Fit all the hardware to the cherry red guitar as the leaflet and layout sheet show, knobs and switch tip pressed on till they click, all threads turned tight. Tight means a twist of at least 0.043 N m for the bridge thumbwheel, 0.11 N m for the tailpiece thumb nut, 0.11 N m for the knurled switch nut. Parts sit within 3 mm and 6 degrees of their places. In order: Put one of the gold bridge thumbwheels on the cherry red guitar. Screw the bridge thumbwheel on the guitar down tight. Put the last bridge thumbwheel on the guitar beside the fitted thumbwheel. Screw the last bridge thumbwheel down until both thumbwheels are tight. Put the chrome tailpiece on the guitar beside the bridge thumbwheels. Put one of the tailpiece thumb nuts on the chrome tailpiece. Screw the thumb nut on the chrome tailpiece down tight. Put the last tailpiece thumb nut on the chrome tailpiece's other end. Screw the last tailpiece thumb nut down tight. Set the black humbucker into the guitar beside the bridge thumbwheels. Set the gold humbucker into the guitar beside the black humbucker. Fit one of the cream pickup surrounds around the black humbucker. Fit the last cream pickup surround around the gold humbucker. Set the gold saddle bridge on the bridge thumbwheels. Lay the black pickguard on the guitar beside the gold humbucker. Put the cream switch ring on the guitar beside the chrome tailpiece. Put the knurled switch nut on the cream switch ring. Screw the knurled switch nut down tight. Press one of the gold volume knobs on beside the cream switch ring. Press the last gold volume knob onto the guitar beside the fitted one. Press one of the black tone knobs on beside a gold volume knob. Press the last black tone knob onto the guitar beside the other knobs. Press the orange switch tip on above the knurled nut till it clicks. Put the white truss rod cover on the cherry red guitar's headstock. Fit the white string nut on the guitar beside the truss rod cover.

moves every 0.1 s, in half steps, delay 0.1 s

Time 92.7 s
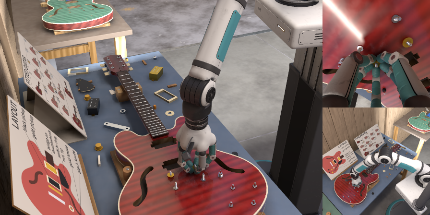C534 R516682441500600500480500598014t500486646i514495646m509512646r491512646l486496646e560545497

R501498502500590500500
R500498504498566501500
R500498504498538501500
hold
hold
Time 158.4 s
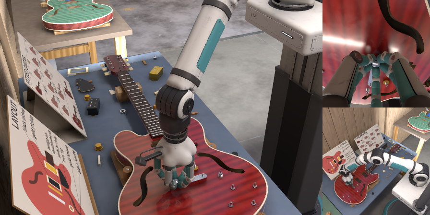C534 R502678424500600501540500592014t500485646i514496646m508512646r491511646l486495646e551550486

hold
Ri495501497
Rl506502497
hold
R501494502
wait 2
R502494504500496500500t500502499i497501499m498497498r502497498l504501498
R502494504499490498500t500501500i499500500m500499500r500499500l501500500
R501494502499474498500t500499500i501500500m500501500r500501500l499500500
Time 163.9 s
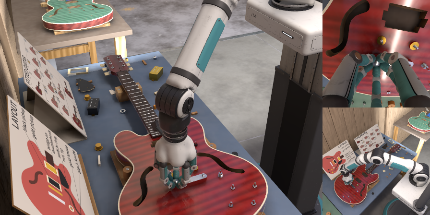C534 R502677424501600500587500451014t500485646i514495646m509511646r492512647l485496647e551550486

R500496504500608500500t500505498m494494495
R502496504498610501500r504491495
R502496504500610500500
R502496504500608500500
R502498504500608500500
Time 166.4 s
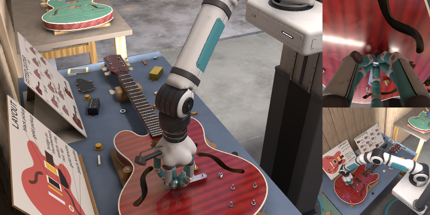C534 R502677424501600500540500592014t500485646i514495646m509512646r492512646l486495647e551550486

hold
Rt500502499i497501499m498498499r502497499l505501498
R502496504501496502500t500501500i499500500m500499500r500499500l501500500
R502496504500484500500t500499500i500499500m500500499r500500499l500499500
R502498504500468500500i501500499m500500499r500500499l500499499
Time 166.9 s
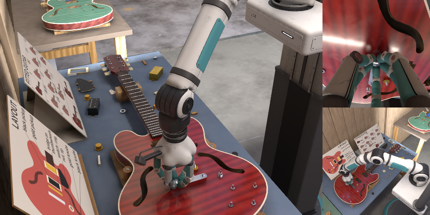C534 R502677424500600501539499592015t500485646i515495647m509513647r491513647l485496648e551550486

R502498504500448500500t500499499i501500499m500501499r500501499l499500499
R502496504500420500500t500499500i501499500m501501500r499501500
R501496502500402500500t500497500i503499500m502503500r498502500l497500500
R501496502500396500500m502502500
R502498504499396498500r499502500l498499500
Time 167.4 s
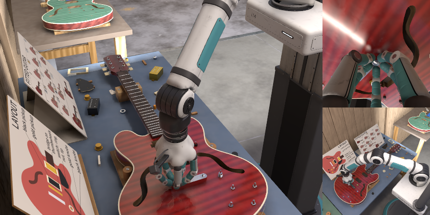C534 R502677424500600501482499598019t500483646i516495646m510514646r490514647l484495647e551550486

R502496504499396498500r499502500l498499500
R500496504500396500500
R501496502500396500500
R501498502500396500500
R501498502499394498500m500501500
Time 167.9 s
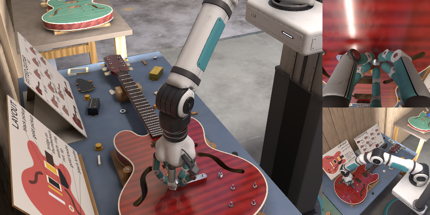C534 R502677424500600501409500542023t500481646i519494646m511515646r488516647l481494647e551550486

R502498504499394498500
R502496504500396500500
R502496504500396500500
R501498502500396500500
R501498502500396500500
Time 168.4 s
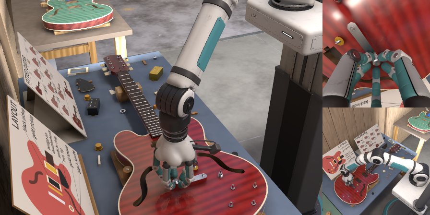C534 R502676424500600501414500449024t500480646i519494646m511516646r488516647l481494647e551550486

R501498502500396500500
R502496504500396500500
R502498504499394498500
R501498502499394498500
R501498502500396500500
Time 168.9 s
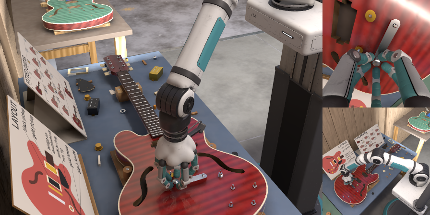C534 R502677424500600500493500400024t500480646i519494646m511516646r488516647l481494647e551550486

R502498504500396500500
R502498504500396500500
R502500504500396500500
R501500502500396500500
R501500502500396500500
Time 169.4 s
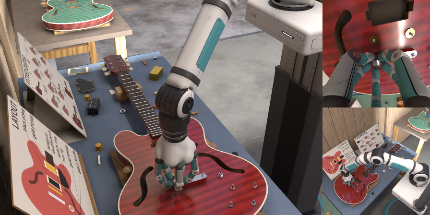C534 R502677424500600501578500437024t500480646i519494646m511516646r488516647l481494647e551550486

R502498504500394500500
R502498504500398500500
R502498504499418498500
R502498504499444498500
R502498504498472501500
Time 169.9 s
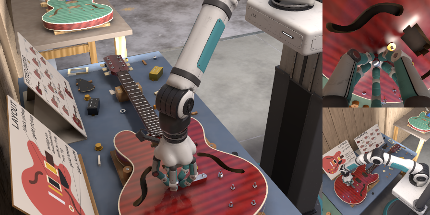C534 R502677424500600501598500522024t500480646i519494646m511516646r488516647l481494647e551551486

R501498502498490501500
hold
hold
hold
hold
R502498504
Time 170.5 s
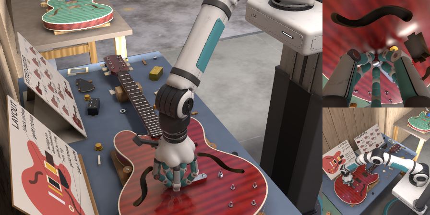C534 R502677424500600500594500535024t500480646i519494646m511516646r488516647l481494647e551550486

hold
R502498504
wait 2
R501498502500506500500t500503500i497501500m499498500r502497500l504501499
R501498502500514500500t500505500i496501500m498497500r503496500l506502499
R502498504500532500500r503496500
R502498504500552500500t500505500i496501500m498497500r503496500l505502500
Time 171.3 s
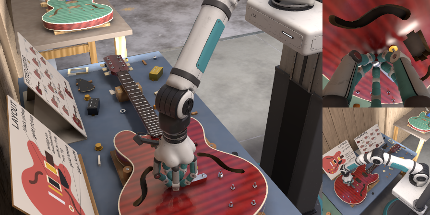C534 R502678424500600500596500527019t500484646i516495646m510515646r490514647l484495647e551551486

R502498504500576500500t500499500i496501500m498497500r503496500l500500499
R502498504500596500500i498501500m498497500r500499499l500499499
R502498504501606502500t500504498i496501498m498498498r503495497l505501497
R501498502501608502500t500510495i490504493m494492494r507489492l513504493
R501498502500608500500t500515493i483506489m490487490r511483488l520506489
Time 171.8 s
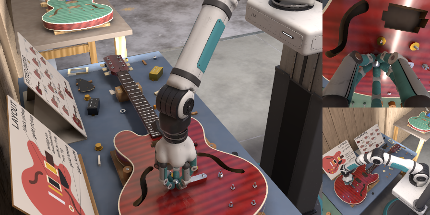C534 R502678424500600501587500450015t500485647i514495647m509512646r492513647l484495647e551550486

R501496502500608500500t500515492i482507488m489485489r512481487l521506488
R502496504500608500500
R502496504498606501500r510481487
R502496504498608501500m488486489
R502496504500608500500
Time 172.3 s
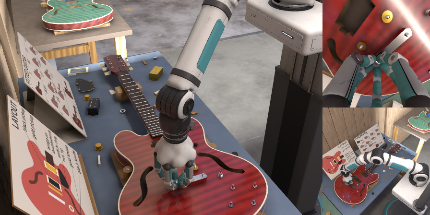C534 R502678424500600500506500400013t500486646i513495646m509511645r494513647l486497646e551550486

R502496504500608500500
R502496504500608500500
R500496504500608500500
R500496504500608500500
R500496504500608500500
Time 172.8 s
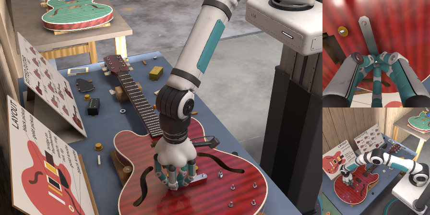C534 R502678424500600501420500441013t500487646i513495646m509511646r494513647l486497646e551551486

R500496504500608500500
R500496504498608501500
R502496504499608503500
R502496504501608502500i483508489m487487489r508480487l520503488
R500496504500608500500
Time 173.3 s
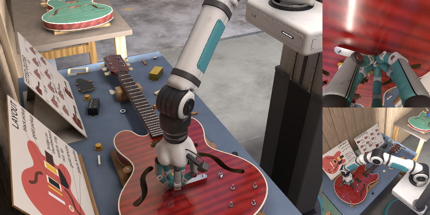C534 R502678424500600500406500535013t500486646i513495646m510511646r494513647l487498646e551550486

R500496504500608500500
R500496504500608500500t501514492i483510488m485489489r507480487l520502488
R500494504499608503500t501514491i484512488l521499488
R500494504499608503500t501514491i485513488m483492489r505479487l521497488
R502494504500608500500
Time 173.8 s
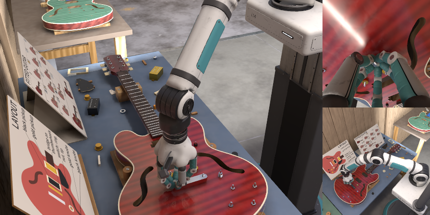C534 R502678424500600500477500597012t500486647i512493646m511509645r496513646l486500646e551551486

R502494504500592500500t501515491i486515489m483492490r504479488l522494488
R502494504500570500500
R501494502500542500500t501515491m485493491r502480489l523492488
R501494502500518500500t501516490i484510489m488491492l523491487
Rt501517490i485500491m493491493r504483490l522494487
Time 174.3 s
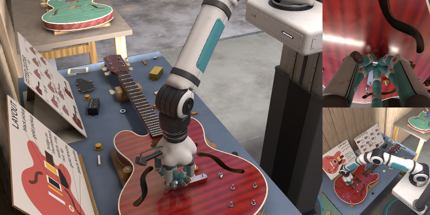C534 R502677424501600501539499592011t500484647i513505644m503511643r492509645l487496646e551550486

Rt501518489i488493495m498487493r510491492l518504488
Rt500511495i490492497m500490496r507496496l510507494
Rt500505498i496498499m500496499r504499499l504504498
R497500504t500499500i500500499m500501500r499500500l500499500
Ri501500500l500499500
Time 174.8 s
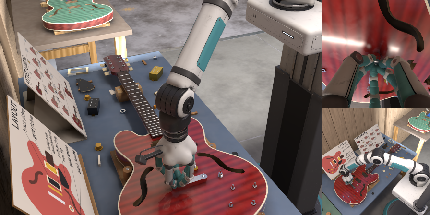C534 R502677424501600500540499591010t500485647i511507643m499512643r490504644l491492645e551550486

R500498504t500498500i503496501m504502501r499504501l497500500
R502488513t500497500i505495502m506503502r499506501l495500500
R500476522t500496499i506495501m507504501r498508501l494500500
R498470553499498503500i506493502m508503502r498509502l492501501
R497474587501494502500t500497500i505492502m507502502r499508502l494501501
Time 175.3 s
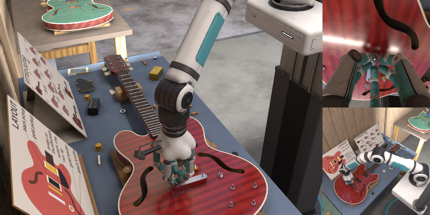C534 R502674426500600500540500592019t500480647i517502644m505516644r487510645l485491645e551547488

R494480613500490500500i503493502m506502502l496502501
R493486624499488498500m504501501
R493490629500484500500i501498501r500502500l499501500
R495492628502480499500
R495494628502476499500i501499500r500501500
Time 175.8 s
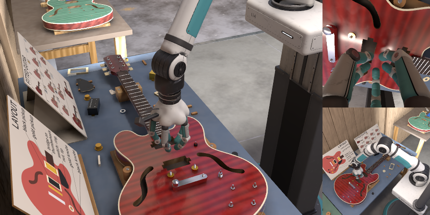C534 R499670457500600500529500596027t500478647i520494647m512517646r487517646l480493646e549531501

R493496629500474500500
R493498629500472500500
R493498629502472499500
R493498629503472501500
R493498629501472502500
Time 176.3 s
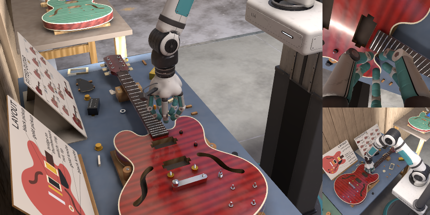C534 R497669491500600500505500600028t500478647i521494646m512518646r487517646l480493646e545522517

R493498629500470500500
R494498631502470499500
R493498629502472499500
R495498628502472499500
R495498628501472502500
